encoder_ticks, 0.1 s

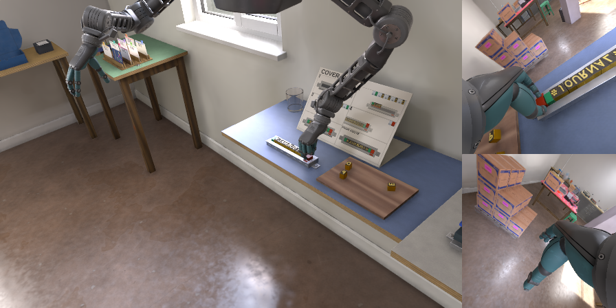R joints 37 46 -37 108 36 -79 39, 583 -254 430, 0 0 -100, 100 0 0, 96, tips 15 -12 123, 21 106 124, 4 106 125, -13 107 122. L joints -29 54 -64 97 -68 -44 118, 59 261 29, -1 0 -100, -98 17 1, 11, tips 15 -29 124, 15 -65 126, 6 -44 70, -10 -41 63. Torso joints 666. Base. Camera 1063 957 891, -54 -63 -56, -68 72 -14
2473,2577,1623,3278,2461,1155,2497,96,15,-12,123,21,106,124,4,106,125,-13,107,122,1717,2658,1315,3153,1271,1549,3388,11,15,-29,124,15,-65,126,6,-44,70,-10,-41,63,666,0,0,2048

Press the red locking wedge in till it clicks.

2473,2577,1623,3278,2460,1155,2497,96,15,-12,123,21,106,124,4,106,125,-13,107,122,1716,2660,1316,3157,1272,1547,3387,0,15,-30,124,15,-62,126,6,-44,69,-10,-41,63,666,0,0,2048
